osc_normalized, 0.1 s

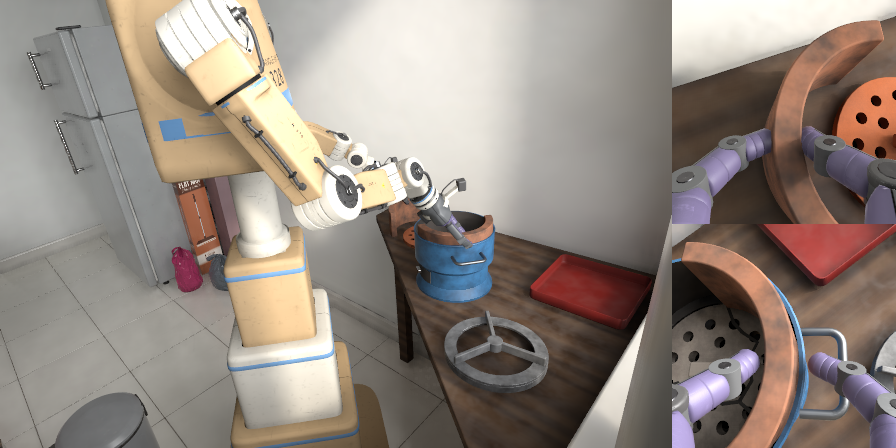R 474 -34 182, 60 13 -79, 0 -99 -17, 32, tips 0 -25 146, 0 24 147. L 435 452 83, 62 1 -78, 26 -94 20, 11, tips 0 15 145, 0 -12 145. Base. Camera 151 -916 682, 3 90 -43, 99 -8 -11

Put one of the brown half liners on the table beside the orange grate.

[0.000, 0.000, 0.000, 0.000, 0.000, 0.000, 0.48, 0.000, 0.000, 0.000, 0.000, 0.000, 0.000, -0.002, -0.001, 0.001, 0.005, 0.004, 0.000, 1.00, 0.000, 0.000, 0.000, 0.000, 0.000, 0.000, 0.000, 0.000, 0.000]
